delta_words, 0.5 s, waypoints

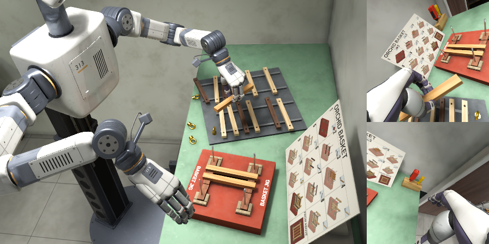R -132 770 511, 0 100 0, 87 0 -50, 96, tips 15 -12 123, 21 106 124, 4 106 125, -13 107 122, -28 104 102. L 65 979 1102, 0 100 1, -63 0 78, 16, tips 15 -31 124, 23 -62 125, 7 -62 125, -10 -42 56, -22 -42 51. Base. Camera 1198, -9 70 71, 99 12 0

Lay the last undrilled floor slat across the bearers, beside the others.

R right 0 tipaway 0 L left 37 down 10 near 182 tipnear 1 cw 33 close 14t502480493i499510497m499510496r500500500l500500500
